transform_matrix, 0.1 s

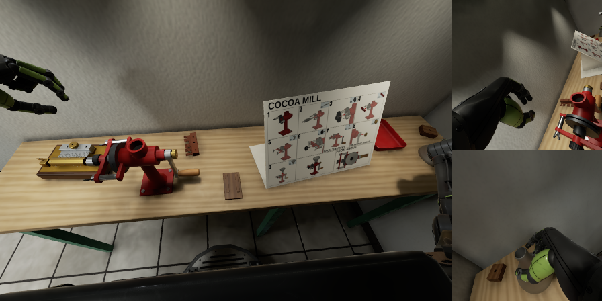R 403 -858 87, 68 -55 -50, -63 -77 -1, 33, tips 15 13 125, 15 80 125, 6 43 75, -10 40 66, -21 39 59. L 432 330 342, 32 -33 -89, -64 62 -46, 20, tips 15 -29 124, 24 -64 126, 6 -64 125, -10 -40 66, -21 -39 60. Base. Head -5 54. Camera 94 -7 586, 59 -5 -81, -9 -100 0
right matrix: 0.375 -0.634 0.676 0.403 -0.324 -0.773 -0.545 -0.858 0.868 -0.015 -0.496 0.087; gripper: 0.033; thumb: 0.015 0.013 0.125; index: 0.015 0.080 0.125; middle: 0.006 0.043 0.075; ring: -0.010 0.040 0.066; little: -0.021 0.039 0.059
left matrix: -0.701 -0.635 0.323 0.432 -0.713 0.618 -0.332 0.330 0.011 -0.463 -0.886 0.342; gripper: 0.020; thumb: 0.015 -0.029 0.124; index: 0.024 -0.064 0.126; middle: 0.006 -0.064 0.125; ring: -0.010 -0.040 0.066; little: -0.021 -0.039 0.060
base: 0.000 0.000 0.000
head: -0.089 0.942

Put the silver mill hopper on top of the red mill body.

right matrix: 0.375 -0.635 0.676 0.405 -0.325 -0.773 -0.545 -0.859 0.868 -0.015 -0.496 0.085; thumb: 0.015 0.014 0.125
left matrix: -0.701 -0.635 0.323 0.432 -0.713 0.618 -0.331 0.330 0.010 -0.463 -0.886 0.341; gripper: 0.021
head: -0.090 0.942
